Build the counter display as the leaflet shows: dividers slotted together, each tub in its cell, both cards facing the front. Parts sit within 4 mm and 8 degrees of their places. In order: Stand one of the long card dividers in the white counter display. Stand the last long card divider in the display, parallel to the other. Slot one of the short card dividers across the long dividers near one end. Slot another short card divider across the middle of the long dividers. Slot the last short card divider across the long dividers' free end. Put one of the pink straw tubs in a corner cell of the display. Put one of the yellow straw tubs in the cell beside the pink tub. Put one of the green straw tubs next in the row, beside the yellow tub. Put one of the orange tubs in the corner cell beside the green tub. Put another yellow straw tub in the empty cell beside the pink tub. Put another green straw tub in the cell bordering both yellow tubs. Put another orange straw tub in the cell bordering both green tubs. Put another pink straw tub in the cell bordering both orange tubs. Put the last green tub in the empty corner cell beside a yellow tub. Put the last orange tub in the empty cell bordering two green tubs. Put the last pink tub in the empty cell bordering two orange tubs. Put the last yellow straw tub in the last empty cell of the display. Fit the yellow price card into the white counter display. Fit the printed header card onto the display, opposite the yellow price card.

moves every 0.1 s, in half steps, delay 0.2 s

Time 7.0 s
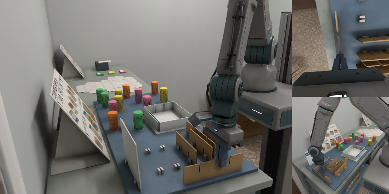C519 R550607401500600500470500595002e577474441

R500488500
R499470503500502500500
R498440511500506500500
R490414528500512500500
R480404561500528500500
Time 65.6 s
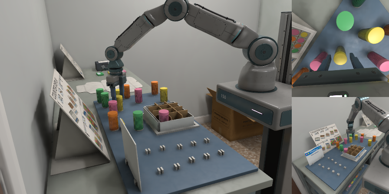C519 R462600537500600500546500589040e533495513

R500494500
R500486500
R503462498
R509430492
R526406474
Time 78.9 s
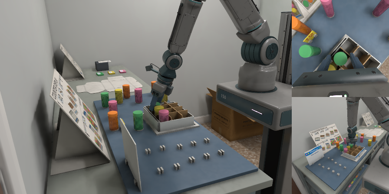C519 R506598502467593517545500589062e561465478

R499466498
R496444498
R478444492497500495500
R452460481495500489500
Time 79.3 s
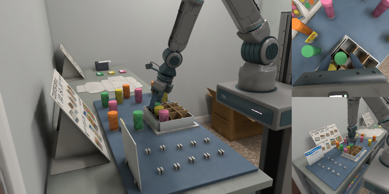C519 R506594502467593517545500589062e566461479

R420484468491500482500
R395496455488500477500e433538533
R382502450485500474500e415556531
R377502449485500474500e409572521
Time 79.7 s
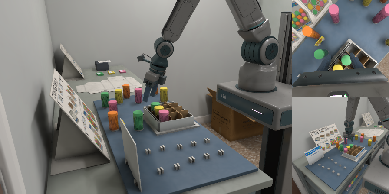C519 R497587498473595514545500589062e565460482

R386502448487500475500
R400500455489500479500
R423502466489500483500
R447508480492500488500
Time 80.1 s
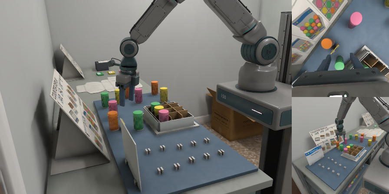C519 R471587487493600504546500589062e544478486

R471514488
R488518496
R496518498
R498512501
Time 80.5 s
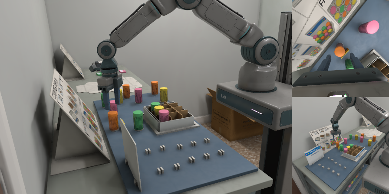C519 R462589483500600500545500589062e538486487

R500506500
hold
hold
hold
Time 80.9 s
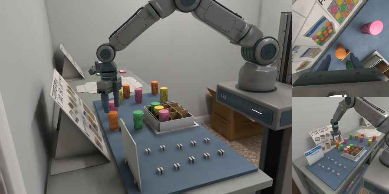C519 R462591483500600500545500589062e537487487

R498508501
R498516504
R498532504499502498500
R499540503
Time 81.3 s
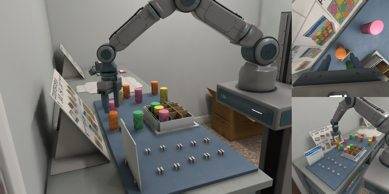C519 R461592483500600500545500589062e537487487

R500534500
R500520500
hold
R500502500
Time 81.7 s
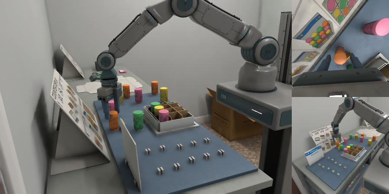C519 R461599483501600500546500589062e534491487

hold
hold
R502500499500500500476
hold
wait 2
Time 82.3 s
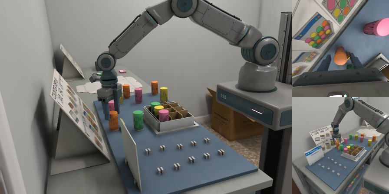C519 R461599483500600500546500589051e534492487

R500494500
R500486500
R502462503
R508432509
R527404520
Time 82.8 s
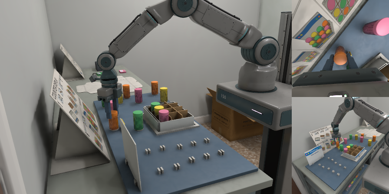C519 R461598483500600500546500589040e534491487

R556392540
R583404559
R600430574500498500500
R607460581
